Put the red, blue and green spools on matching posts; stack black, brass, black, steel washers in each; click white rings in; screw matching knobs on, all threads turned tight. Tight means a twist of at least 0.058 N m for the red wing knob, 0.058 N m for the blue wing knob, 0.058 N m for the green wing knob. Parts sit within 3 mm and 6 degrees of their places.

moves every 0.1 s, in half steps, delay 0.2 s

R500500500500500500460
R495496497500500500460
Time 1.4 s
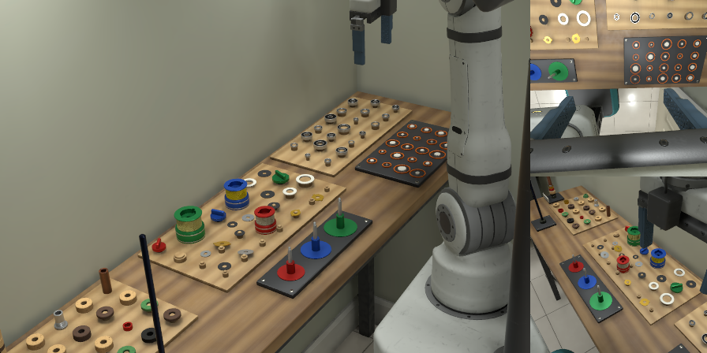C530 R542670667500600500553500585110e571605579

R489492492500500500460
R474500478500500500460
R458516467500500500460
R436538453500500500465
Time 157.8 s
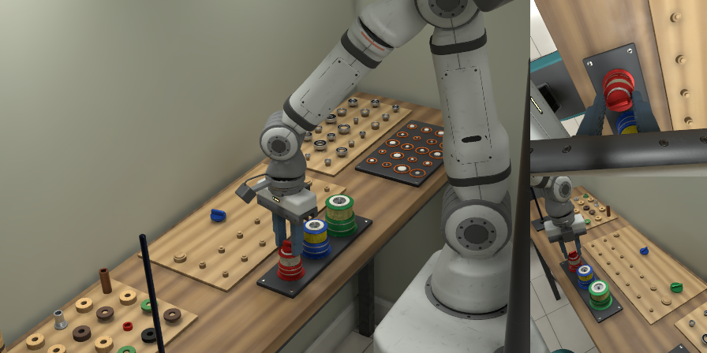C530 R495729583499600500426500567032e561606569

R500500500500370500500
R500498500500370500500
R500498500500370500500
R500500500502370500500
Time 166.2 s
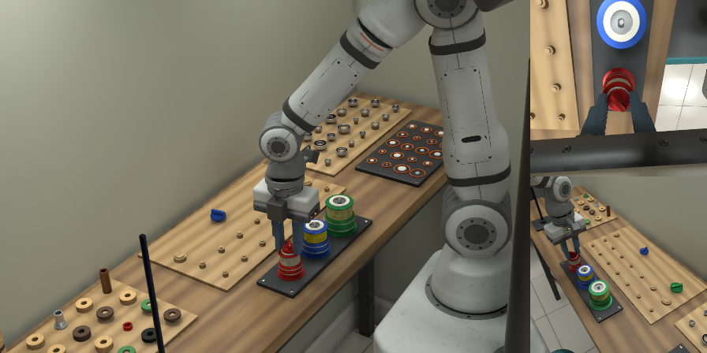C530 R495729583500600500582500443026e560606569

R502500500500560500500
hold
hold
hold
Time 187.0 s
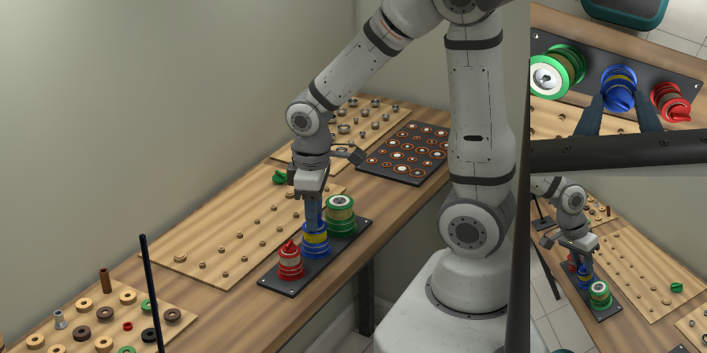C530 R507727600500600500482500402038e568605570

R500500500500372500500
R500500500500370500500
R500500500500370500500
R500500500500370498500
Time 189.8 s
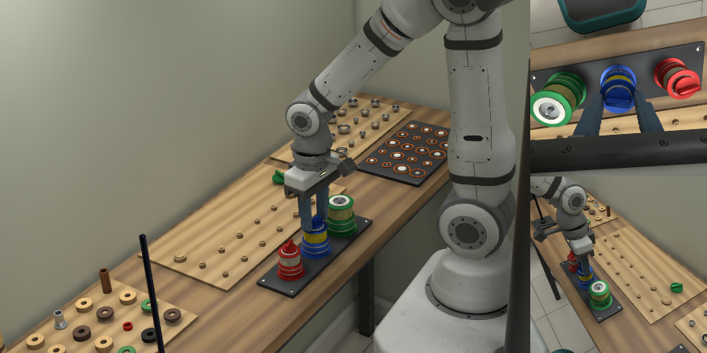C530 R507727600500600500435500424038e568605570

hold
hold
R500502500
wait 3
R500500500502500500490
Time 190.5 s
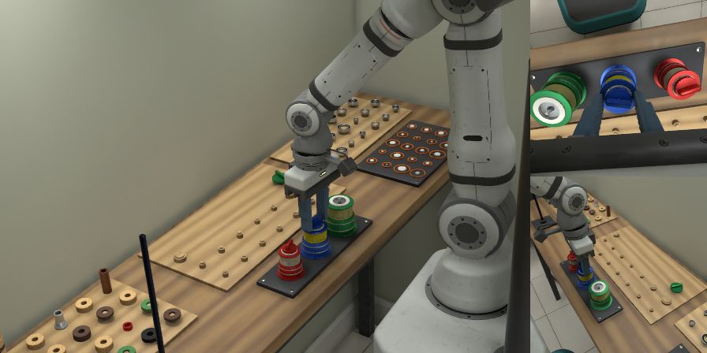C530 R507728600500600500435500424038e568605570

hold
R500500500500500500500
R500500500
hold
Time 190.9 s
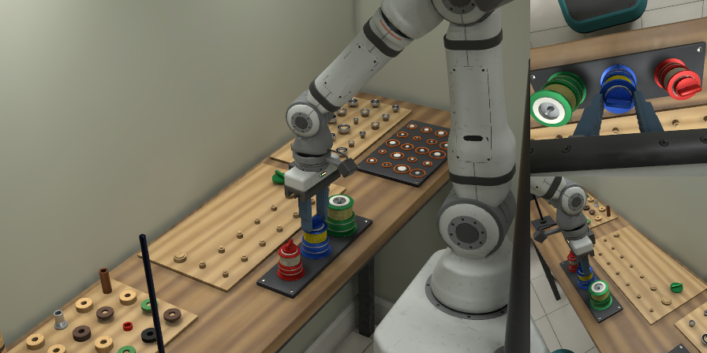C530 R507728600500600500435500424033e568605570

hold
R500500500500508500495
R500500500500550500500
R500500500500596502500
R500500500500624502500
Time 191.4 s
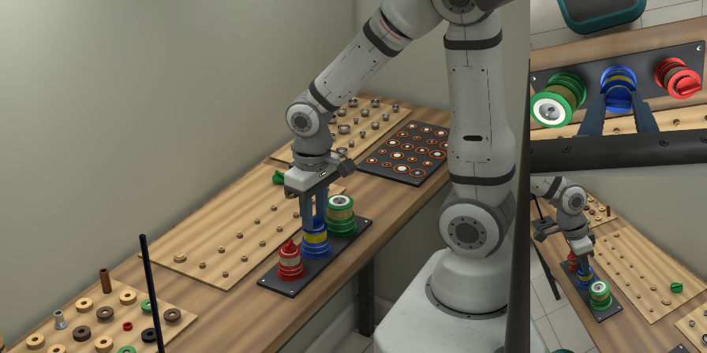C530 R507728600500600500427500432031e568605570

R500500500498628502500
R500500500498630502500
R500500500498630500500
R500500500500630500500
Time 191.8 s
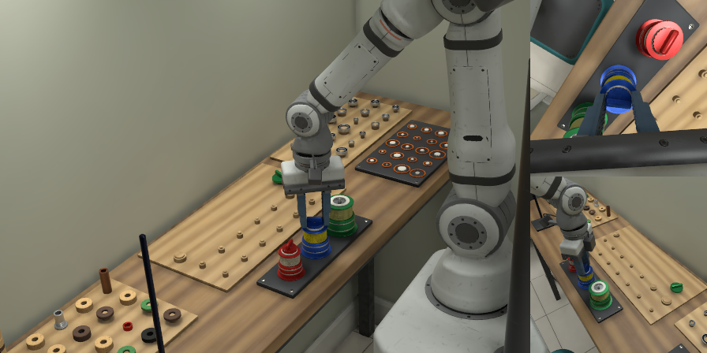C530 R507728600500600500401500512031e568605570

R500500500500630500500
R500500500500630500500
R500500500500630502500
R500500500498630502500
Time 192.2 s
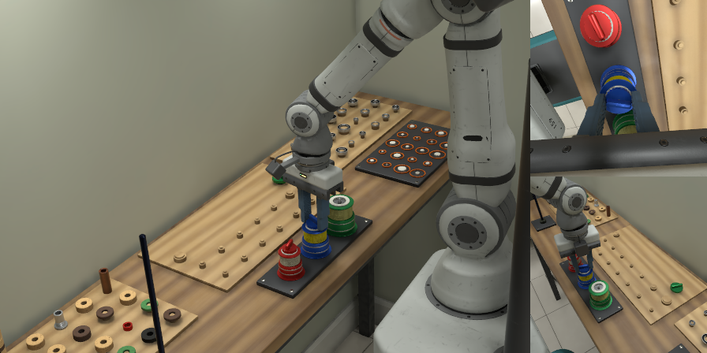C530 R507728600500600500447500585031e568605570

R500500500498630502500
R500500500498630500500
R500500500498630500500
R500500500498630500500
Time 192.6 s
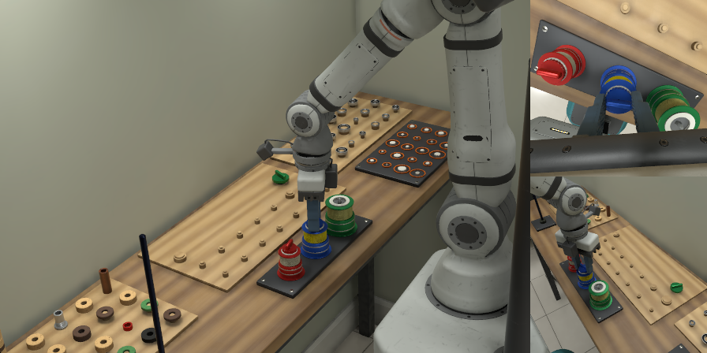C530 R507728600500600500522500597031e568605570

R500500498498630502500
R500500498500630502500
R500500498500632502500
R500500498498630502500
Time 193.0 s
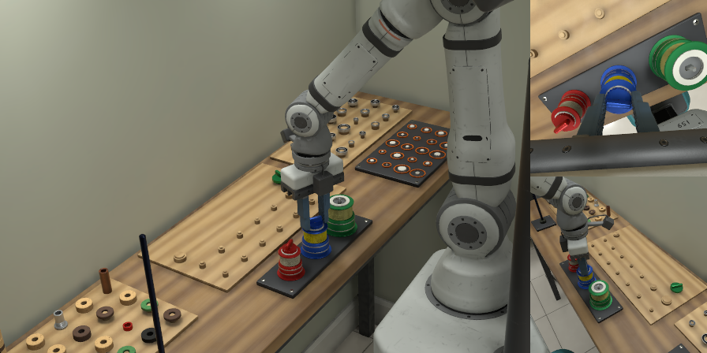C530 R507728600500600500594500533031e568605570

R500500498498630502500
R500500498498630502500
R500500500500630502500
R500500500500630502500
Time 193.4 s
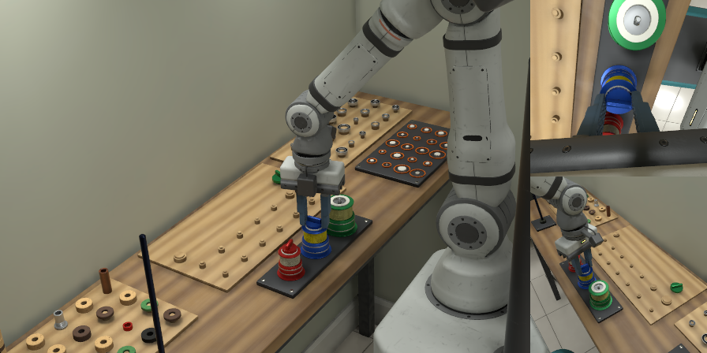C530 R507728600500600500585500447031e568605570

R500500500500630500500
R500500500500630500500
R500500500500622502500
R500500500500582502500
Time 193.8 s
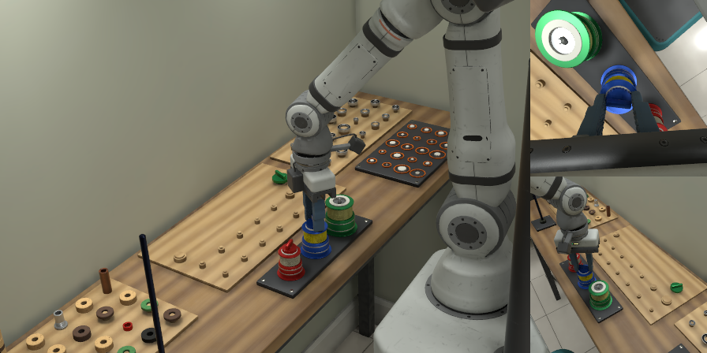C530 R507728600500600500523500403031e568605570

hold
hold
hold
R500500500500500500510
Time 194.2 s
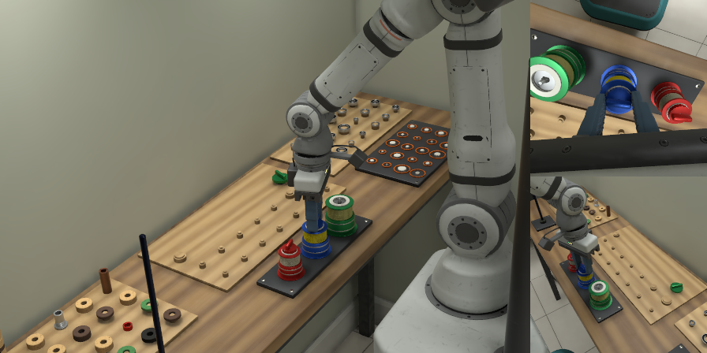C530 R507728600500600500476500403031e568605570

R500500500500500500507
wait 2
R500500500500476500500
R500500500500434500500
R500500500500402498500
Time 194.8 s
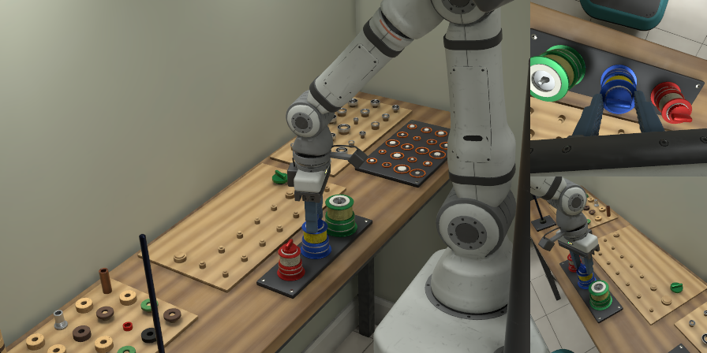C530 R507728600500600500476500403038e568605570

R500498500500388498500
R500498500500386500500
R500500500500386500500
R500500500500386500500
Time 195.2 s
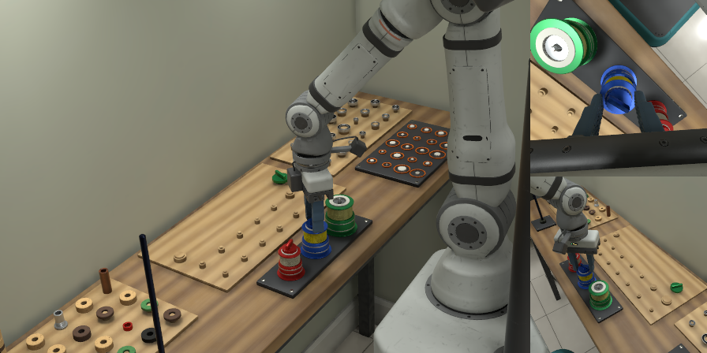C530 R507728600500600500541500409038e568605570

R500500500500386500500
R500500500500386500500
R500500500502386500500
R500500500502386500500
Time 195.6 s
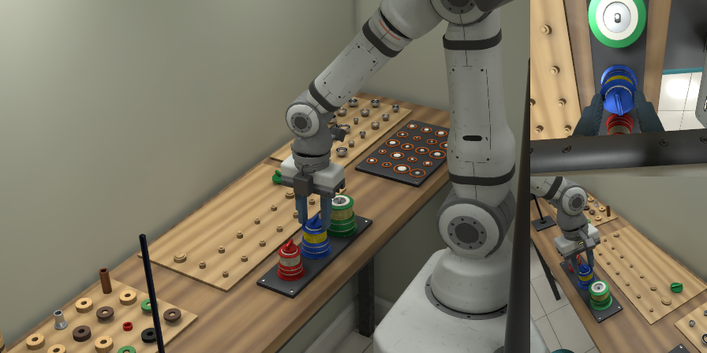C530 R507728600500600500590500456038e568605570

R500498500500386500500
R500500500500410498500
R500500500500450498500
hold
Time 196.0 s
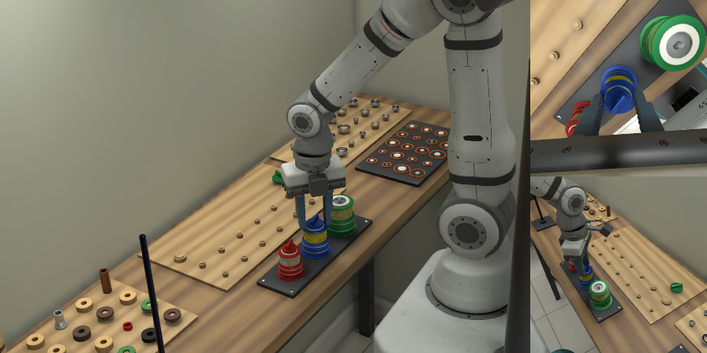C530 R507728600499600500591501541038e568605570

hold
hold
R500500500500502500490
hold
hold
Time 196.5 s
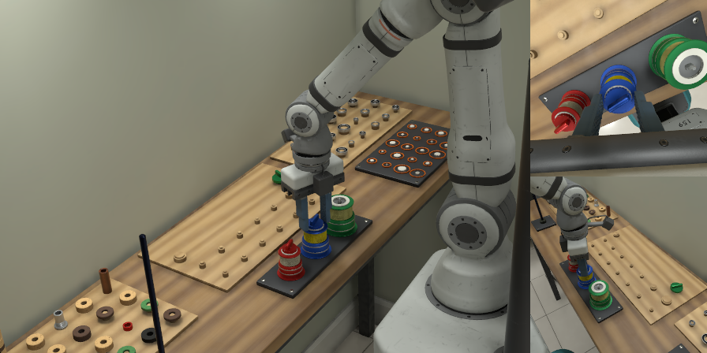C530 R507728600500600500585500552038e568605570

hold
R500500500500506500500
R500500500500542500495
R500500500500584500500
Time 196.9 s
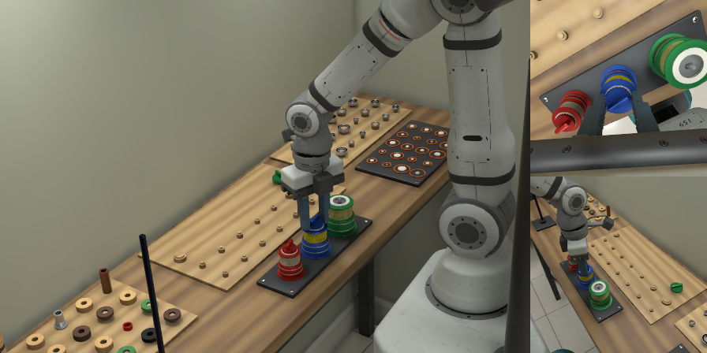C530 R507728600500600500586500552032e568605570

R500500500500608502500
R500500500500614502500
R500500500500614502500
R500500500500614500500
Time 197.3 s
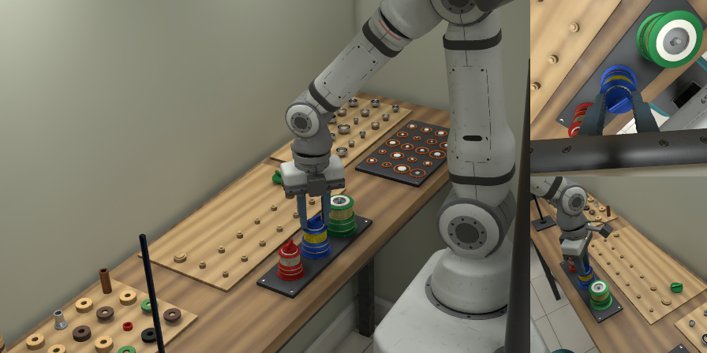C530 R507728600500600500600500498031e568605570

R500500500500614500500
R500500500500614502500
R500500500500614502500
R500500500498608502500
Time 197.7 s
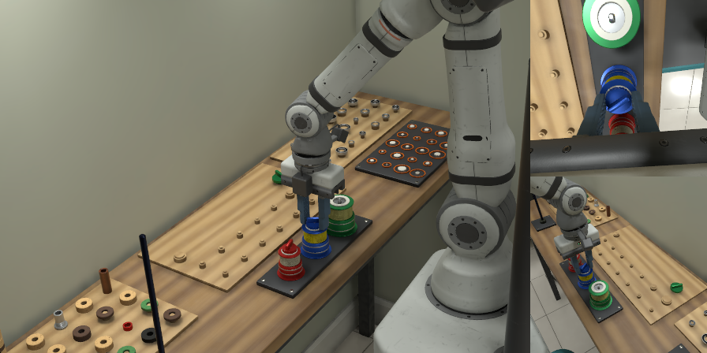C530 R507728600500600500569500428031e568605570

R500500500498572500500
R500500500500532500500
hold
hold
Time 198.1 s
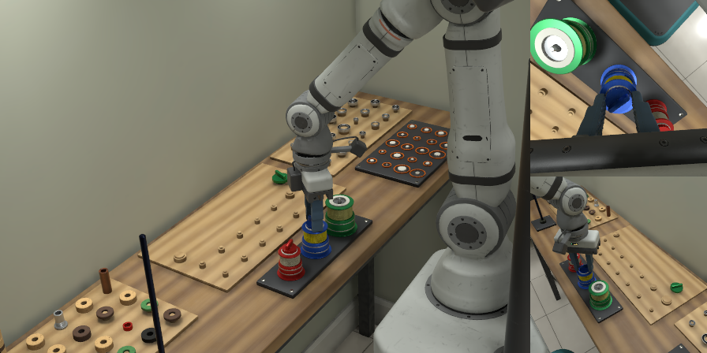C530 R507728600500600500516500401032e568605570

R500500500500500500514
hold
hold
hold
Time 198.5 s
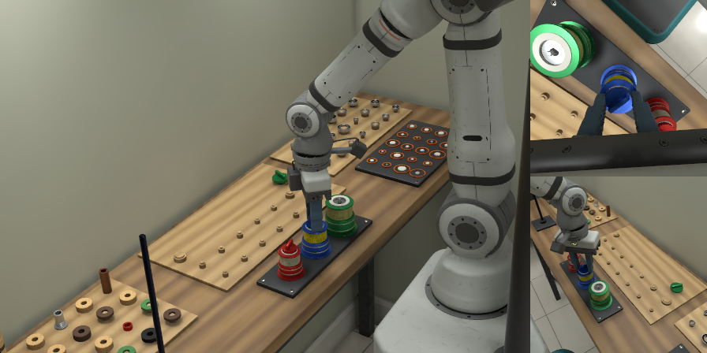C530 R507728600500600500515500401038e568605570

R500496500
R500480500
R499464504500496500500
R493460533500478500500
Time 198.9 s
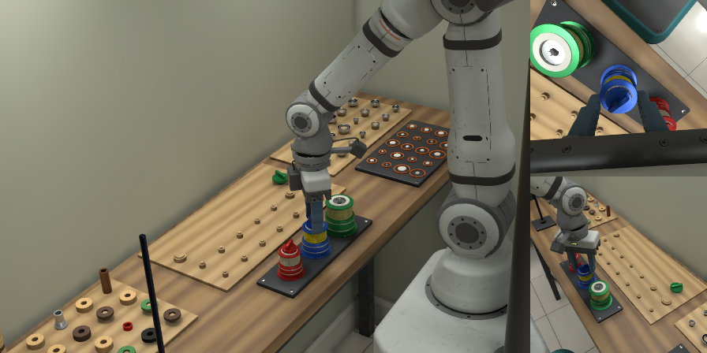C530 R507728600500600500515500401046e568605570

R484468568500456500500
R475484603500440498500
R472498621502430498500
R470512629502422500500
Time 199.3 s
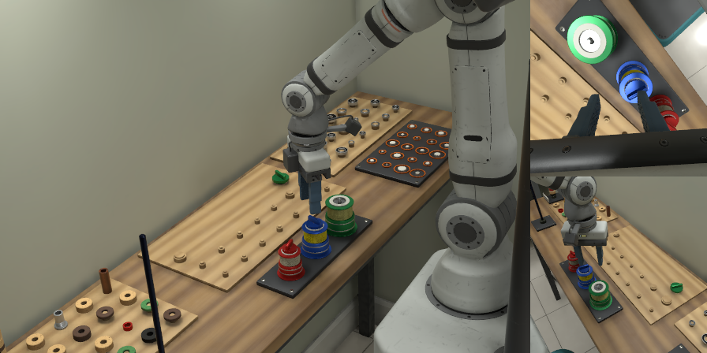C530 R504720612500600500539500408046e567605572

R468518632502418500500
R468520630502416500500
R468522630502414498500
R471526627502414500500
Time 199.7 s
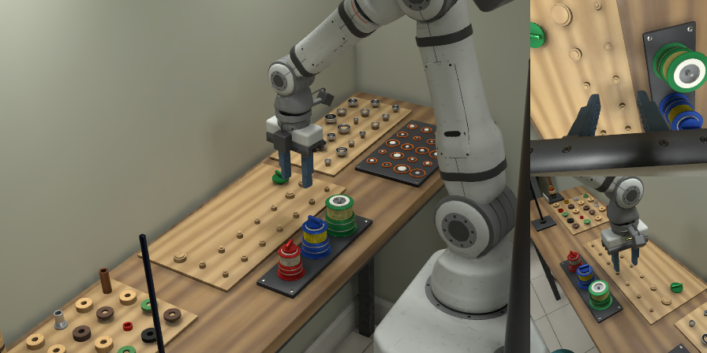C530 R498723638500600500582500442046e554609587

R472530619502416500500
R476528599502420500500
R481524576502424498500
R486518548502430500500
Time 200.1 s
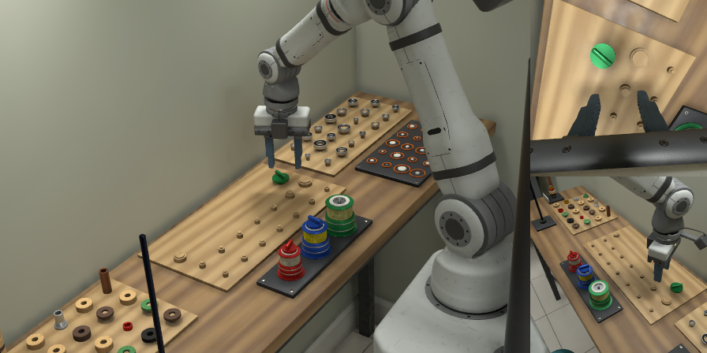C530 R494728659500600499599500489046e546615599

R493512527502440500500
R498504512502462500500
hold
R500500500500498500500
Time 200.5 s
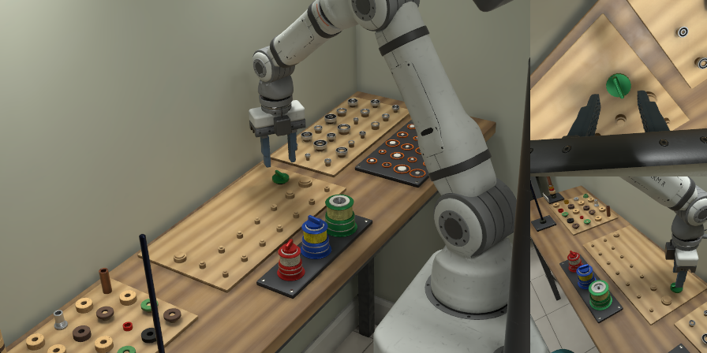C530 R491731668500600500593500536046e541620608

hold
hold
R500514500
R500528500
R500544500
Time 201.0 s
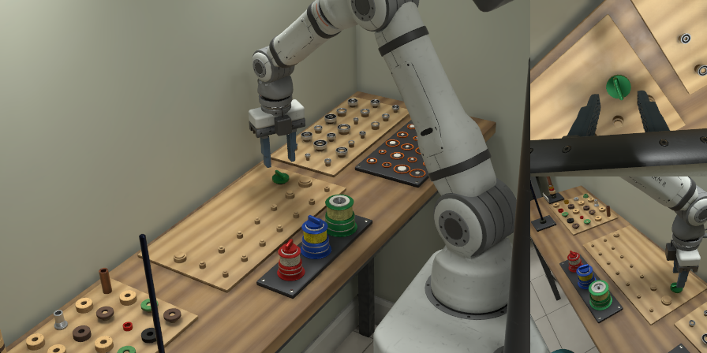C530 R491732668500600500593500537046e540621608

R500546500
R500536500
R500522500
hold
